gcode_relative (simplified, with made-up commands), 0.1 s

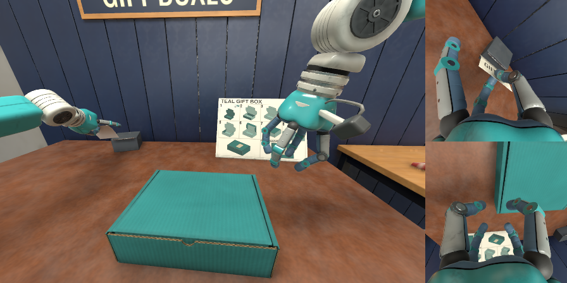R 423 -143 195, 16 14 -98, 71 67 21, 49, tips 0 -32 123, 32 0 123, 0 31 123, -32 0 123. L 712 459 174, 85 24 -47, 45 14 88, 0, tips 0 5 123, 76 0 122, 0 -4 121, -75 0 122. Base. Head 0 22. Camera 168 0 331, 93 0 -37, 0 -100 0

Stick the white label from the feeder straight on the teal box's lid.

T1 G91 G1 X0.0 Y0.0 Z0.0 A0.0 B0.0 C0.0 S49.8
M100 (base) -16.3 0.0 0.0
